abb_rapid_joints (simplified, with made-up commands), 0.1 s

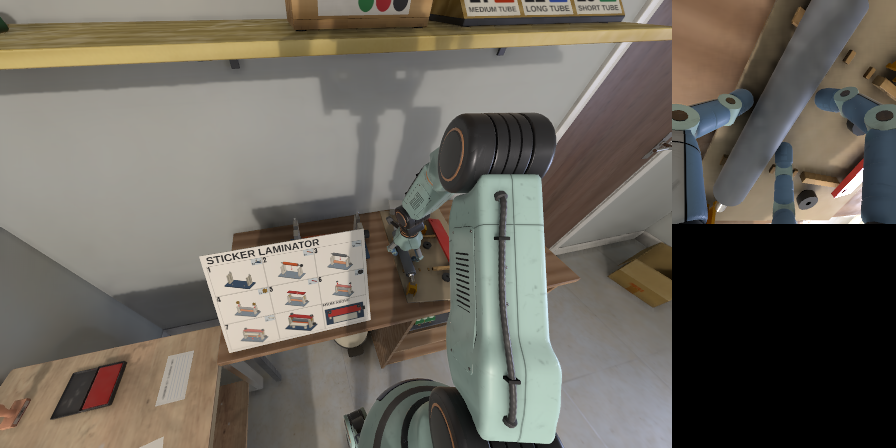R joints 18 37 111 -30 18 110, 471 -205 33, 14 -23 -96, -19 -96 21, 61, tips 0 -38 147, 34 19 147, -33 19 146. Torso joints 312. Base. Camera 47 188 715, 67 -19 -72, -27 -96 0
MoveAbsJ [18.0,37.1,110.7,-30.0,17.9,110.1], v10, fine, tool0;
g_MoveTo 60.6;
Set_thumb [0.0,-38.3,146.6];
Set_index [33.6,19.0,146.7];
Set_middle [-33.0,19.0,146.2];
Set_torso [311.7];
Set_base [0.0,0.0,0.0];

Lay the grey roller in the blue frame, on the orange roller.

g_MoveTo 47.1;
Set_thumb [0.0,-29.3,146.6];
Set_index [25.6,14.6,146.7];
Set_middle [-25.5,14.5,146.2];
Set_base [-0.1,-0.1,0.0];
